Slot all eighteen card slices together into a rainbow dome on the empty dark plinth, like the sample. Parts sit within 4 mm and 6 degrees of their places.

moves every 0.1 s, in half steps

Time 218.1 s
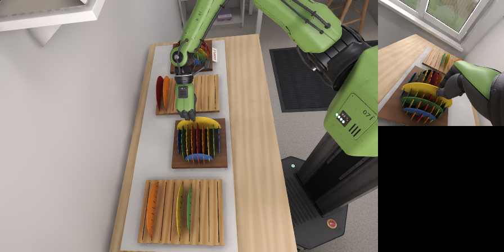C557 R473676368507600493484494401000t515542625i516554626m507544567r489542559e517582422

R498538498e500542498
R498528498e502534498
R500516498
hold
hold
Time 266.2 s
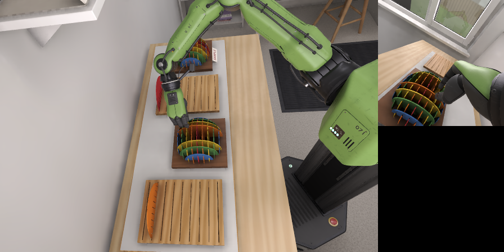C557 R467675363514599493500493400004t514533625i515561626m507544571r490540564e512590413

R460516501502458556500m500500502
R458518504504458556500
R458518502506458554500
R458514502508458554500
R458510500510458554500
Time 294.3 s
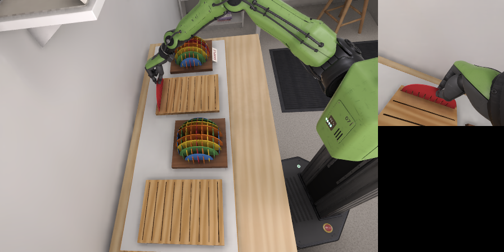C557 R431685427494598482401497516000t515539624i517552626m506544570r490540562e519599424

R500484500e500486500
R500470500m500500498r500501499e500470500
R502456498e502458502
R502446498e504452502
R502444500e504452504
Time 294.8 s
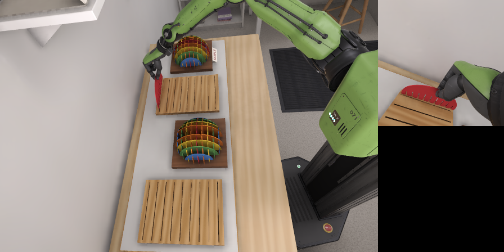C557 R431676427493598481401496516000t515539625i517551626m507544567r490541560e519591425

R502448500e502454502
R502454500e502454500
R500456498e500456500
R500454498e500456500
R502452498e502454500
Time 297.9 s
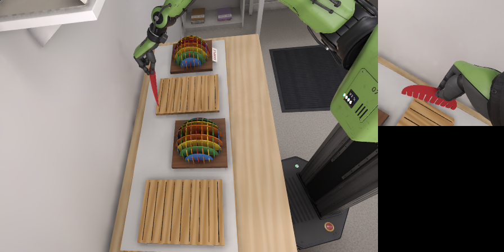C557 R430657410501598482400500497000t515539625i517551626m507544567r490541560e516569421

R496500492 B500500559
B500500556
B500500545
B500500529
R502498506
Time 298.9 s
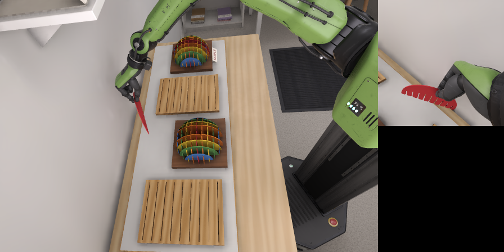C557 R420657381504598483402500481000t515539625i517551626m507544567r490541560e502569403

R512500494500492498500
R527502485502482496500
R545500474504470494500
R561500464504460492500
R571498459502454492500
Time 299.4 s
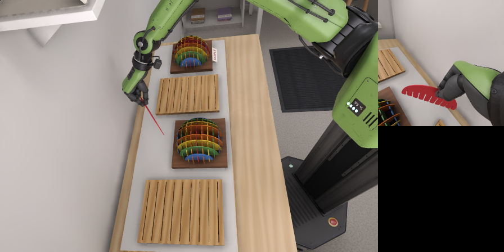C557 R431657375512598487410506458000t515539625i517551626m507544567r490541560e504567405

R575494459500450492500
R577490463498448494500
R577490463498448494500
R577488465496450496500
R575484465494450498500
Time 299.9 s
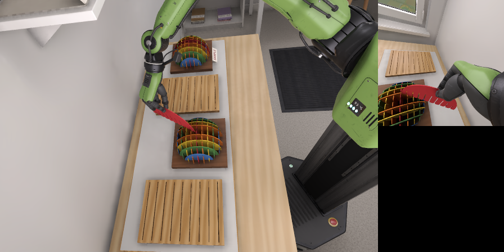C557 R452655365521598493439507421000t515539625i517551626m507544567r490541560e508563408

R575480467492450500500t502508498i501495499r500501499
R573480471490450500500
R569482475490454500500
R561482480490460502500
R545486484492470502500
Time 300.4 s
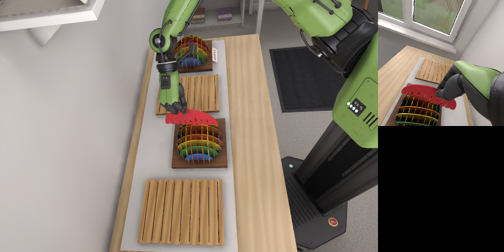C557 R469650358521598494477499403000t516539625i517551626m507544567r490542559e512561412

R530490491494480500500
R516494495498490500500
hold
hold
hold
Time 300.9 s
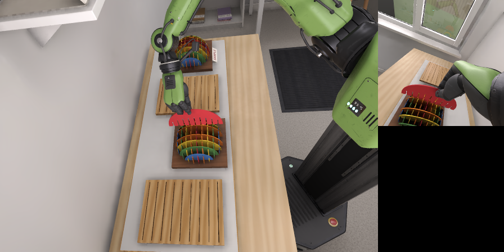C557 R472649357521598494483498401000t516539625i517551626m507544567r490542559e513560412

R500504502
R500514500e500514502
R500528500500500500500e500530502
R500540500e500540500
R498550500e498546500
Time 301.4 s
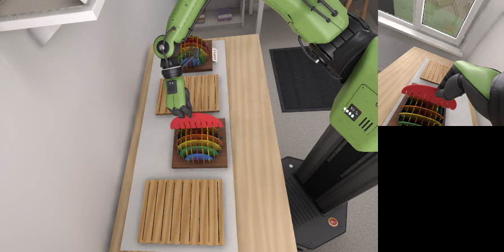C557 R472656358521598494483498401000t516539625i517551626m507544567r490542559e513565413

R500552500e498548500
R500550498e500548502
R500546498e500546500
R500544498e500544500
R500546498e500544500
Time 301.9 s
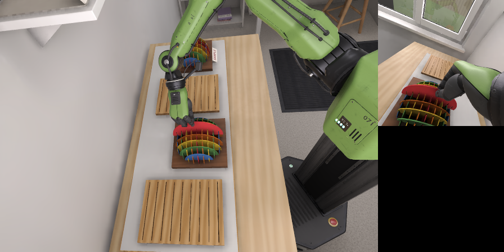C557 R472669358521598494483498401000t516539625i517551626m507544567r490542559e513578413

R500544498e500544500
R500544498e500544500
R498542500e500544500
R498534500e502542502
R500522498e502528500
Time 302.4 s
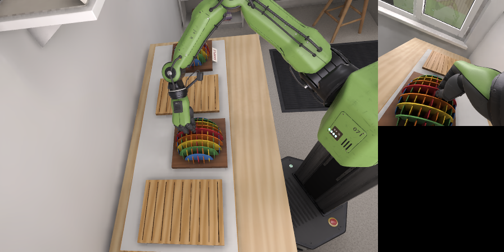C557 R472680358522597494483498401000t516539625i517551626m507544567r490542559e513590413

R500508498
hold
hold
hold
R500504500t500507498
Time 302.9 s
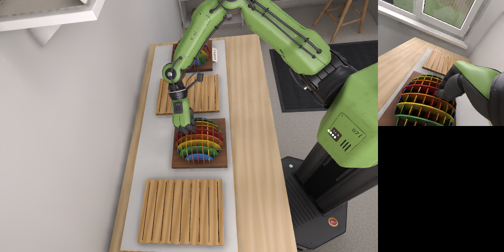C557 R472681357521598494483498401000t516539625i517551626m507544567r490542559e513591412

R500506500t500503499i500498499
Rt500499500i500501500
R500498500t501498500i500502501
R500490500t501498500i500504501
R500482500498498498500t500502500i500501500
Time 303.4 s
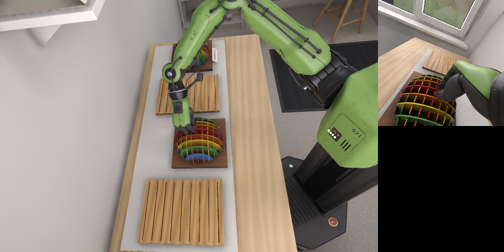C557 R472680357522597494483498401000t516536625i517552626m507544567r490542559e513592413

R500476500t500499500i500503501
R500476500498498498500t500491499i498515500m500500503r500499502
R500484500t499480499i497524499m500500505r500499505
R500494500500500498500t499476499i498526498m500500505
R500500500t499481499i499520499r500499504
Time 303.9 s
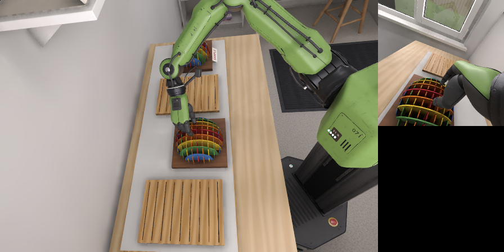C557 R472676358523597493484497401030t515515624i515577625m507544572r490541563e514590413

Rt500491500m500500502r500499503
Rm500500502
R500494500e500494500
R500480500e500480500
R500462500e500464500
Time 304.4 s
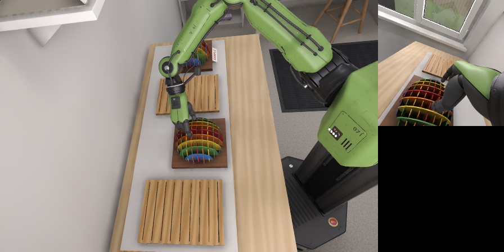C557 R472674358523597493484497401039t515510624i515584625m507543574r490540566e514588413

R502450500e502454500
R502446500e502452500
R502448500e502452500
R500454500e500454500
R500456500e500456500
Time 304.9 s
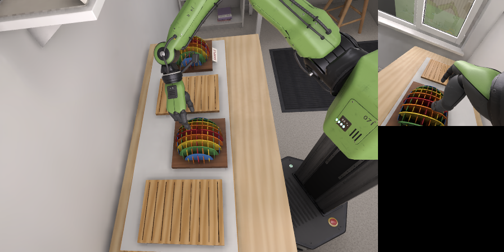C557 R472660357523597493484496401039t515510624i515584625m507544574r490540566e515575413

R502454500e500456500
R502458500e500458500
R502470500e496464500
hold
R500498500
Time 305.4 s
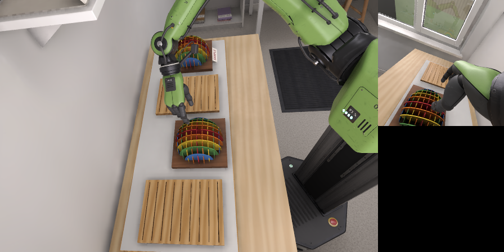C557 R472652357523597493484497401039t515510624i515584625m507544574r490540566e514566413

hold
hold
hold
hold
hold
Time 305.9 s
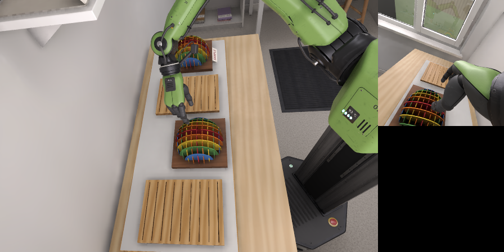C557 R472652357523597493484497401039t515510624i515584625m507544574r490540566e514566413

hold
hold
hold
hold
hold
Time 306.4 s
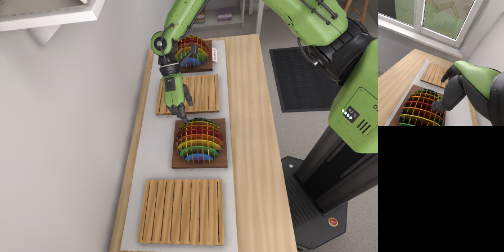C557 R472652358523597493484497401039t515510624i515584625m507544574r490540566e514566413

done
